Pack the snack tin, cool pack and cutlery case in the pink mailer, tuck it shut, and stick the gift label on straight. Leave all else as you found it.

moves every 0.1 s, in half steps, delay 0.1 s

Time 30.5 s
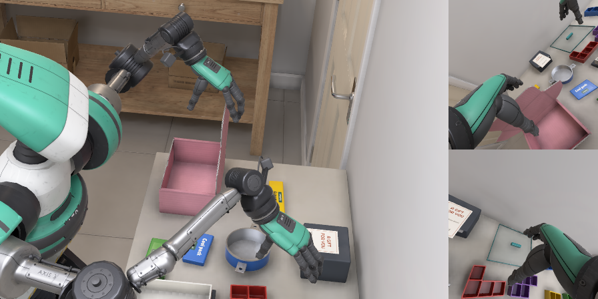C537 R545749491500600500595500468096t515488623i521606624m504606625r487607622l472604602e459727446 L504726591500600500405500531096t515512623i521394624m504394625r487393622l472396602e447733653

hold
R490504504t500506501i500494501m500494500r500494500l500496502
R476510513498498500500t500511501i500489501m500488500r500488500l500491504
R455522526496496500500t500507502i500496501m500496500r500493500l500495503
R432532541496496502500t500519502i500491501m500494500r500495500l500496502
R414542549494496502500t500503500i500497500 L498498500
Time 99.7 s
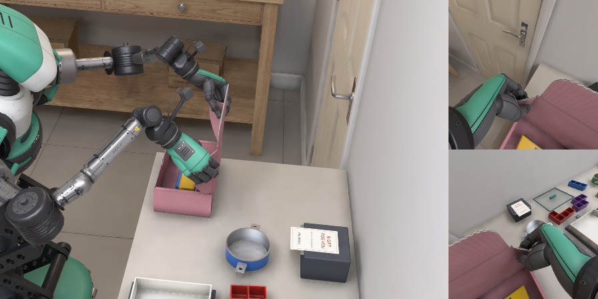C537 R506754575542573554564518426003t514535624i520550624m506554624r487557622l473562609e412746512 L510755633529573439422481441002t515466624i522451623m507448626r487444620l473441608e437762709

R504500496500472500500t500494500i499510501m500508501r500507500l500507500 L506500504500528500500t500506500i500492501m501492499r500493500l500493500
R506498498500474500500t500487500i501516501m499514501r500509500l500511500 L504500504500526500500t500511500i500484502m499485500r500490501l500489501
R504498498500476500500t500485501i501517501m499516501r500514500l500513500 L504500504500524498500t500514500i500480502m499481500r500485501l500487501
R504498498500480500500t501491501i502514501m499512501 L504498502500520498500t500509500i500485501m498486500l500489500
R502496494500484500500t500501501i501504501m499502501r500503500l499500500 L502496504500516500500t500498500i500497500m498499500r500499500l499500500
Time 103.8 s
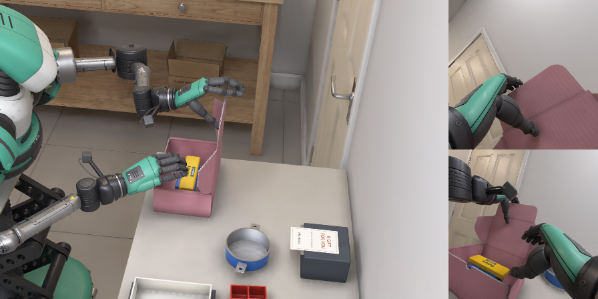C537 R479765580562554557564423503070t515504624i521589625m504589626r487590622l473592608e372760494 L512734606591539489461592503096t515513623i521394624m504394625r487393622l472399604e443756696

R500500500
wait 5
Lt501499500
hold
Lt501498500
hold
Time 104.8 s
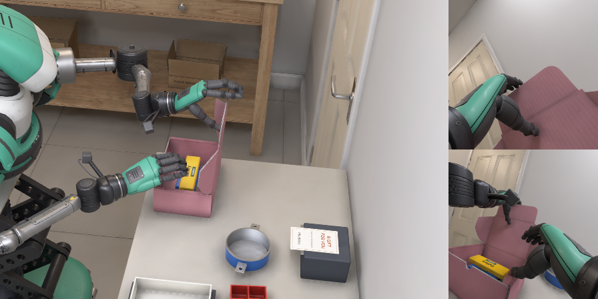C537 R479765580562554557564423503070t515504624i521589625m504589626r487590622l473592608e372760494 L512735605592538490463593505096t516511623i521394624m504394625r487393622l472399604e443756695

Lt500497501
Lt500497501
hold
hold
Lt500498500
hold
hold
Lt500498501
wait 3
R500510500 L500504498500500498500t500499500
R500520498 L498510498t499500499
R502526498 L492520496498500494500
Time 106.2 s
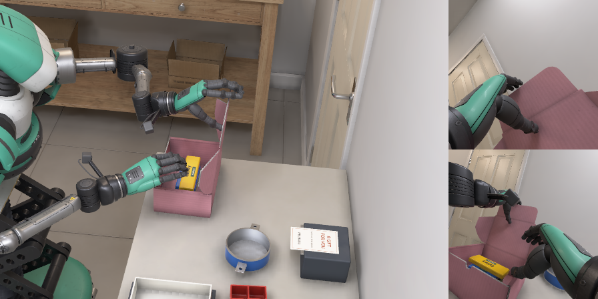C537 R479767580562554557564423503070t515504624i521589625m504589626r487590622l473592608e372760494 L512735605592537490463593505096t516507624i521394624m504394625r487393622l472398604e443756695

R502524498 L484524497498498492500t500501500
R500514500 L476522499500498490500t500504500
Rt499496500 L470518501500500490500t500504500e498508508
R502506500t498494500 L474522501500500490500i501504502l500498499
Rt498492499 L480530501500500492500i501507503l500498499
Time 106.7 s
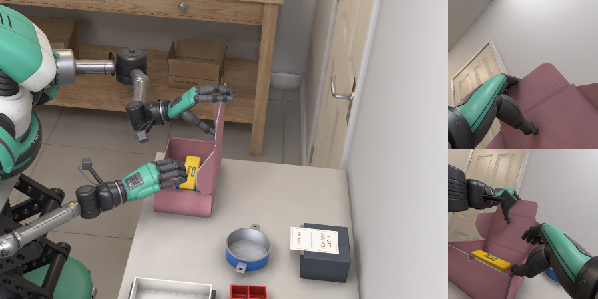C537 R478770580562554557564423503064t516510625i521589625m504589626r487590622l473592608e372761494 L506739605595529490471596503096t515511623i521389622m504394625r487393622l472397603e442760696

Rt498491499 L490544500502500496500i501509504l500498499
Rt498490499 L498560498i501513505
Rt498489499 L498576498502500506500i500517507
Rt498488499 L494584498502500512500i500521508r500504501l499503502e494526504
L488560500502500512500i501517506e496514504
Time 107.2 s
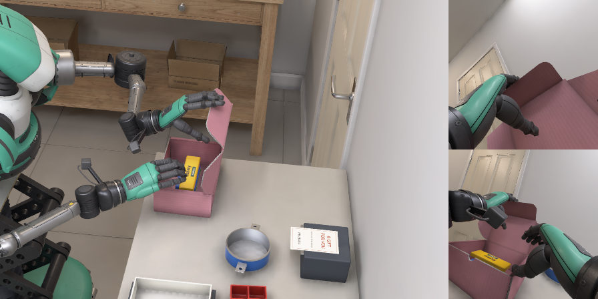C537 R478770580562553557564423503065t517509624i521589625m504589626r487590622l473592608e372761494 L502749606596527489473596502096t515512623i521391623m504394625r487392622l472394601e441766697

Rt496487499 L484546501503500514500i501512503l500501501e496510504
Rt495487499 L486538501503500514500i501507502r500499500
Rt495486499 L494526500502500510500i500506502
Rt495486499 L500518500i500506502
Rt495485498 Li500507502
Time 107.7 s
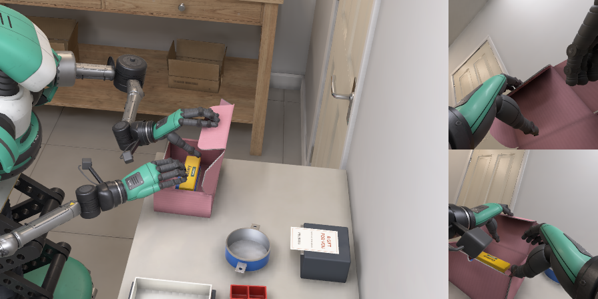C537 R478770580562553557564423503066t516508625i521589625m504589626r487590622l473592608e372761494 L499758606593534489466594503096t515512623i521397625m504394625r487393622l472396603e441768698

Rt495484498 Li500505502
hold
Rt495483497 Li500505501
Rt494483497 Li500504501
Li500503501
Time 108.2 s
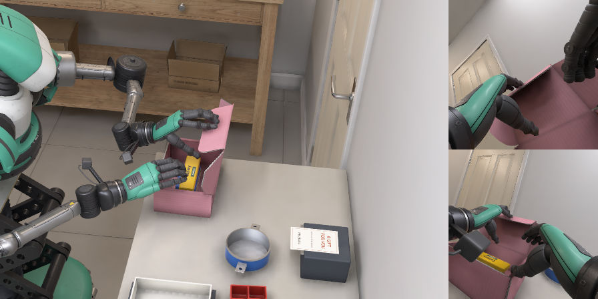C537 R478769580562553557564423503067t516507625i521589625m504589626r487590622l473592608e372761494 L499758606593535489466594504096t515512623i521398625m504394625r487393622l472397603e441768698

Rt494483497 Li500502501
Rt494484497 Li500501500
hold
Rt494485497 Li500503501
Rt494486497
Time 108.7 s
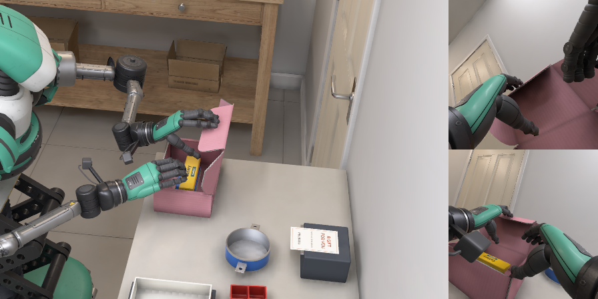C537 R478769580562553557564423503068t516507624i521589625m504589626r487590622l473592608e372761494 L499758606593535489465594504096t515512623i521394624m504393625r487393622l472397603e441768698

Rt495487497
Rt495488497
R502506498 L502502500m499502500
R502494492 L494492500500500504500
R501478480498500500500 L486476501500500506500t500492502i500502501r500503500l500502501
R502460460492506492500 L478446503502498508500t500487501i500501500m500501500r500509500l500507503e504472500
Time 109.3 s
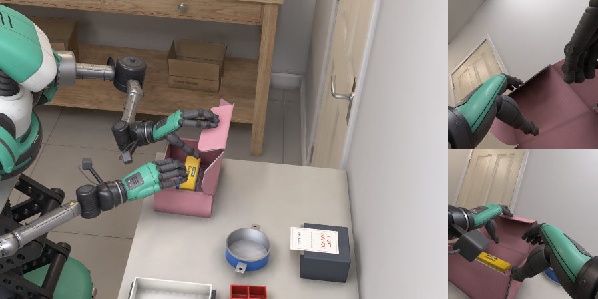C537 R479769579562554557564423503073t513501622i521589625m504589626r487590622l473592608e371760494 L498757606593536489464593504096t515512623i521394624m504393625r487393622l472397603e441767698

R504448442485514483500t500502501 L474422507502500510500t500491502i500502501m500502501r500506500l500502501e504460502
R511446433481520477500t503508503 L483412525t500494502i500503501m501503501e499458520
R522448437479522477500t504509503 L496420548500504502500t500493501i500504501m500506500r500502500l499498499e488464547
R546444450479522477500t503505502 L509442578500506500500t500492500i500505501m500505500e469476581
R567442463479524475500 L518464601502510498500t500503498i500502499m500502499r500504500l499505502e446488606
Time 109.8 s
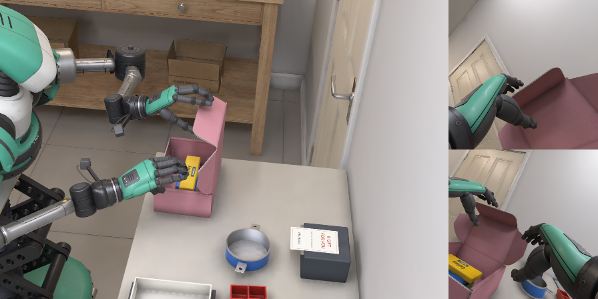C537 R483756563577549539551414506071t514503624i521589625m504589626r487590622l473592608e366756493 L494739613591540488460591506082t515496626i521401626m504398625r487401622l473403606e438758707

R581452481479524475500 L528480611504514496500t500504498i500505499m500506500r500505500l500505502e427496619
R588466493479522477500 L540488608504518494500t500501499i500508499m500511500r500505500e414498613
R574482501483518481500 L552494604504524494500t500491500i500503500m500503500l499497499e410498598
R552492502489512486500 L560502596506526494500t501474499i500510501m500506500r500504500l499498499
R526500503 L559528578506524496500t499500500i500502500m500503500
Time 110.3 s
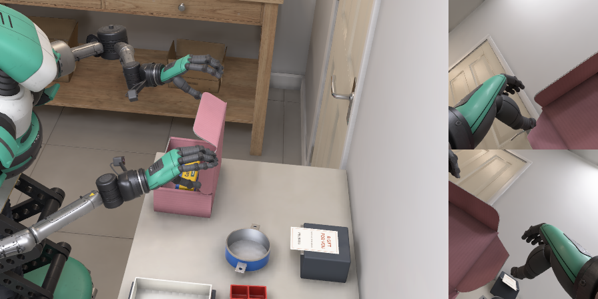C537 R503746559591538517536408513070t515504624i521589625m504589626r487590622l473592608e384763497 L504735639590537476465593515070t515493625i521408625m504407625r487407622l473409608e417757734

R508500500498502498500 L554552554504520496500t500508500
L539558524502512498500
L524548505502506498500
L510526498
hold
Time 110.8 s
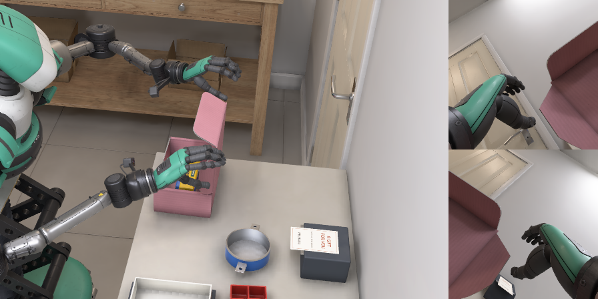C537 R505746559592536515534407514070t515504624i521589625m504589626r487590622l473592608e385764497 L514746648587536466470593521069t515495625i521411625m504410625r487410622l473412609e413763737

hold
hold
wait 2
R500500500 L500498498
R500500500
hold
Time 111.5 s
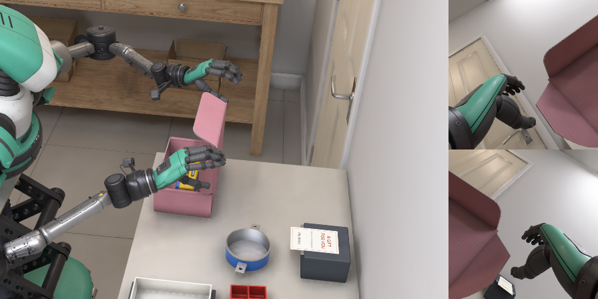C537 R505746559592536515534407514070t515504624i521589625m504589626r487590622l473592608e385764497 L514746648587536466470593521070t515495625i521411625m504410625r487410622l473412609e413763736

hold
R498500512500502500500 L496498490
R497500526 L491494478500502500500
R491498536500502500500 L485492467
R485496537 L481490463500502500500e516492489
R480494539500502498500 L470490461500502500500
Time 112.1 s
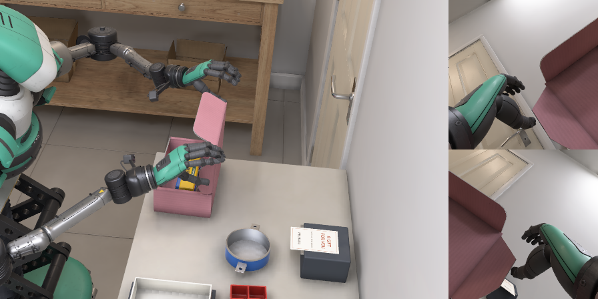C537 R504746564592537514535407514070t515504624i521589625m504589626r487590622l473592608e388765498 L512745643587536465470593522070t515495625i521411625m504410625r487410622l473412609e416763735

R478492541 L465490465
R478492543 L465490465
R480492543e520496509 L469490463t501499500
R484494545 L472492457
R488494543 L476496455
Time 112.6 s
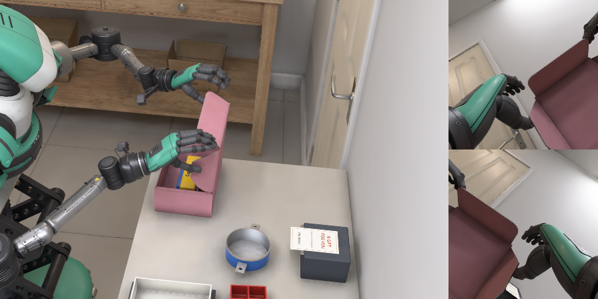C537 R499744574593536513534407514071t514503624i521589625m504589626r487590622l473592608e393765500 L504742634586536465471593522071t514497624i521411625m504410625r487410622l473412609e419762732

R494496538t502502500 L484498461t502498500
R499496532t503502500 L491498470t503498500
R501498520 L495498482e512496490
Rt504503501 Lt504498500
R498498500 Lt504498500
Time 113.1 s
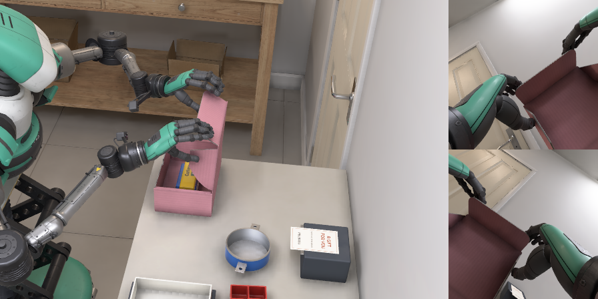C537 R498744582592536513534407514071t514503624i521589625m504589626r487590622l473592608e398766503 L501742626586536465470593522071t513497624i521411625m504410625r487410622l473412609e423762728

Rt504503501 Lt504497500
hold
Rt503503500 Lt504498501
Rt503503500 Lt504498501
Rt503503500
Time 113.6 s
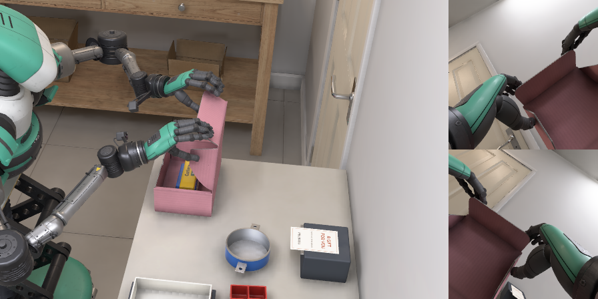C537 R498744582592536513534407514070t515504625i521589625m504589626r487590622l473592608e398766503 L501742626586536465470593522070t515496624i521411625m504410625r487410622l473412609e423762728

R492502504498498504500 L492502500502504504500
R486508507494492510500 L484508501508508508500
R476514511489486514500 L476512499514514511500
R470518511485482519500 L470516497519518513500t502499500
R468522513481478519500 L466520497521522513500
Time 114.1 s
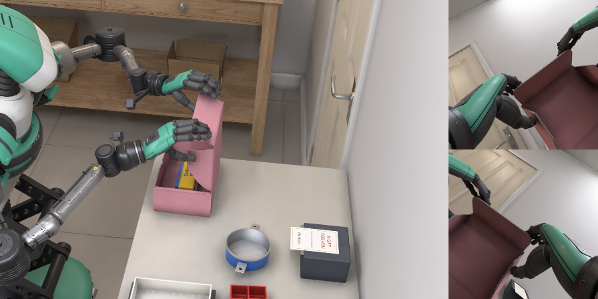C537 R494746583589543517540411522069t515506625i521589625m504589626r487590622l473592608e394763500 L498745626581544462467589531069t516495625i521411625m504410625r487410622l473412609e420758732

R470524513481476515500 L468524497522524509500
R470528513480474509500t502500500 L470526497522526503500t501500500
R470530513480474503500 L468530495520526497500
R468536511478474497500t501499500i501497501 L466532497518526491500t501501500
R468542511478474493500 L468536501518524487500t501501500
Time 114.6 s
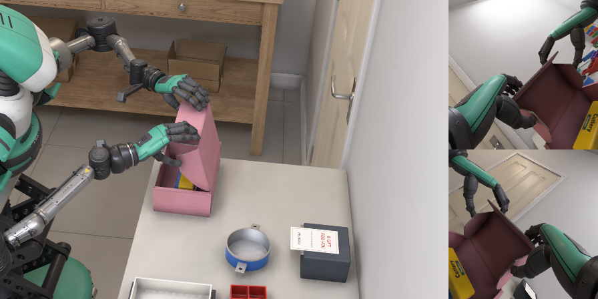C537 R486753587580554526539420546070t516506625i520592625m503590626r487590622l473592608e385758497 L489752624571554455474580555069t516495625i521410625m504410625r487410622l473412609e413755737

R474544497480476497500i502495501 L477538515518524489500i500501500
R483542481480476505500i502498500m501499500l500499500 L489534528518524497500t501500500
R495532472486482509500t500508500i501496500m501496500r500497500l500497501 L501524530514518503500t500499500m500503500
R503520474492490508500 L507512524508510506500t500496500i500503500m500501500r500504500l499500500
R501516482494494510500r500499500 L507508516506506506500t499500500i500501500m500504500r500501500l499497499
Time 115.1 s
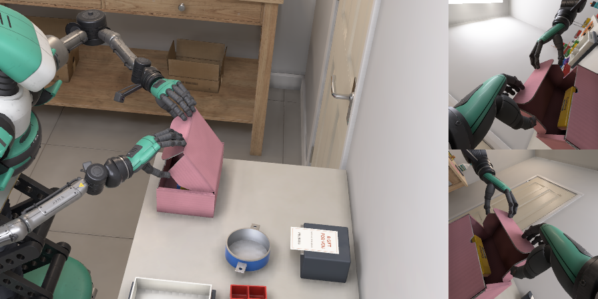C537 R480760584575556534526427563071t516508625i522591625m504596625r487589621l473590609e377753494 L483759629565557449490572568071t516496624i521410625m504408625r487410622l473412609e405749742

R501512484494496508500i499495500m500493500l500502499 L505504514504504504500
R503506486t499493500i499499500r500501500 L502500510504502504500m500504500r500498500
Rm500493500
Rm500493500l500499501 Lm500503500
L502502498500500500500
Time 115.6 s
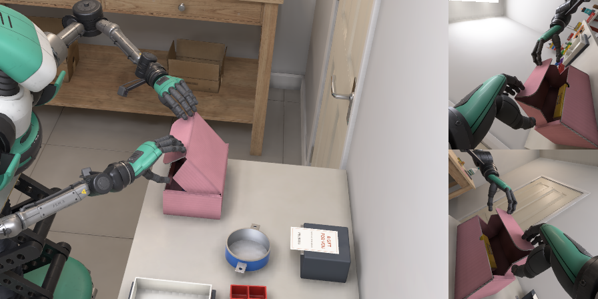C537 R479761582573559535526429566071t515506625i521590625m504593625r487589621l473591608e375748494 L484760632562560450490570571069t515496625i521411625m504410625r487410622l473411609e404744742

Ri500499500m500492500l500499500
Rl500501500 Lm500502500
Rm500492500
Rm500491500
L502496500t500502500i500497500m500500501r500498500l500496499
Rm500490500 L502484502m500499501
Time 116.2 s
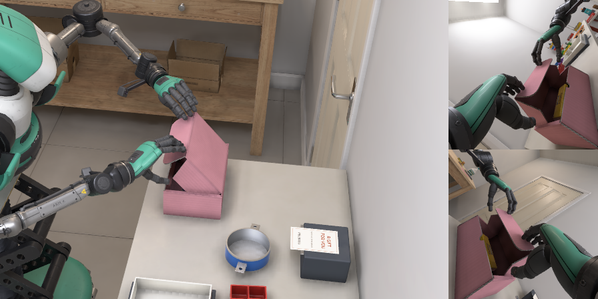C537 R479761582573559535526429566071t515505625i521589625m504592625r487590621l473591608e375747494 L484760632562560449490570571069t515496625i521411625m504411625r487410622l473410609e404744742

L502472502498494504500t500496500i500506500m500505500r500505500l500505500
L498464498496482510500i500506500r500505500
L494464494497474516500i500506500r500505500l500507501
Rm500497500 L492466492497470518500t500496500i500504500m500504500r500505500
L494470490495468518500t500496500
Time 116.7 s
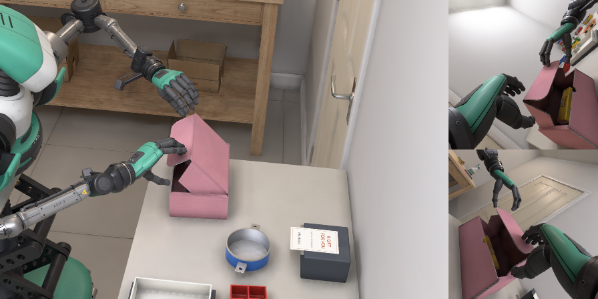C537 R480762581572560534527430566067t515505625i521589625m504584625r487590621l473591608e375747494 L483753632563564457475570567061t515493625i521416625m504416625r487414622l473416609e403739741

Rm499500500 L494474488495468518500t500496500e517470481
Rm500501500 L493476484495468516500t500494500i500504500m500502500e521462477
Rm500502500 L495476478495468516500t500499500i500501500m500501500e527454469
Rm500503500 L497480468495468518500
Rm500503500 L496484454497468518500m500499500
